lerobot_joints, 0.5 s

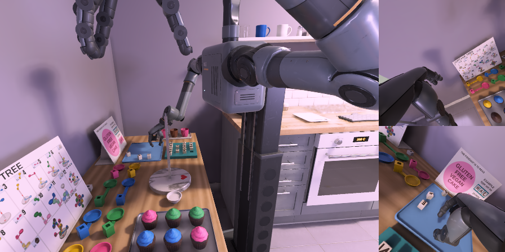R joints -18 92 -47 117 -23 -29 114, 352 -386 68, 0 0 -100, 99 -13 0, 16, tips 17 24 123, 26 69 125, 6 43 74, -13 40 66. L joints -23 81 67 122 95 -97 20, 391 463 571, 0 0 -100, -100 0 0, 96, tips 17 13 122, 29 -106 123, 6 -107 125, -18 -107 121. Torso joints 790. Base. Camera 395 752 549, -21 -93 -31, -97 23 -3
{"right_j1.pos": -18.2, "right_j2.pos": 91.6, "right_j3.pos": -46.8, "right_j4.pos": 117.1, "right_j5.pos": -23.2, "right_j6.pos": -28.8, "right_j7.pos": 113.9, "right_grip.pos": 17, "right_thumb_x.pos": 16.5, "right_thumb_y.pos": 23.6, "right_thumb_z.pos": 123.3, "right_index_x.pos": 25.5, "right_index_y.pos": 68.9, "right_index_z.pos": 125.2, "right_middle_x.pos": 5.6, "right_middle_y.pos": 43.4, "right_middle_z.pos": 74.4, "right_ring_x.pos": -13.1, "right_ring_y.pos": 40.2, "right_ring_z.pos": 66.3, "left_j1.pos": -23.1, "left_j2.pos": 81.4, "left_j3.pos": 66.8, "left_j4.pos": 121.8, "left_j5.pos": 94.9, "left_j6.pos": -96.6, "left_j7.pos": 20.2, "left_grip.pos": 100, "left_thumb_x.pos": 16.9, "left_thumb_y.pos": 12.7, "left_thumb_z.pos": 121.9, "left_index_x.pos": 29.1, "left_index_y.pos": -106.0, "left_index_z.pos": 123.5, "left_middle_x.pos": 5.6, "left_middle_y.pos": -106.9, "left_middle_z.pos": 124.6, "left_ring_x.pos": -18.0, "left_ring_y.pos": -107.0, "left_ring_z.pos": 121.0, "t1.pos": 789.7, "forward.pos": 0.0, "left.pos": 0.0, "turn_left.pos": 0.0}

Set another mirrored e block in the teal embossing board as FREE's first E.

{"right_j1.pos": 15.9, "right_j2.pos": 82.7, "right_j3.pos": -65.4, "right_j4.pos": 101.1, "right_j5.pos": 7.1, "right_j6.pos": -17.5, "right_j7.pos": 80.5, "right_grip.pos": 17, "right_thumb_x.pos": 16.5, "right_thumb_y.pos": 23.7, "right_thumb_z.pos": 123.3, "right_index_x.pos": 25.8, "right_index_y.pos": 69.0, "right_index_z.pos": 125.2, "right_middle_x.pos": 5.6, "right_middle_y.pos": 43.5, "right_middle_z.pos": 74.3, "right_ring_x.pos": -13.4, "right_ring_y.pos": 40.8, "right_ring_z.pos": 65.7, "left_j1.pos": -23.2, "left_j2.pos": 81.4, "left_j3.pos": 66.8, "left_j4.pos": 121.7, "left_j5.pos": 94.9, "left_j6.pos": -96.6, "left_j7.pos": 20.2, "left_grip.pos": 100, "left_thumb_x.pos": 16.9, "left_thumb_y.pos": 12.7, "left_thumb_z.pos": 121.9, "left_index_x.pos": 29.1, "left_index_y.pos": -106.0, "left_index_z.pos": 123.5, "left_middle_x.pos": 5.6, "left_middle_y.pos": -106.9, "left_middle_z.pos": 124.6, "left_ring_x.pos": -18.0, "left_ring_y.pos": -107.0, "left_ring_z.pos": 121.0, "t1.pos": 789.6, "forward.pos": 0.1, "left.pos": -0.1, "turn_left.pos": 0.0}
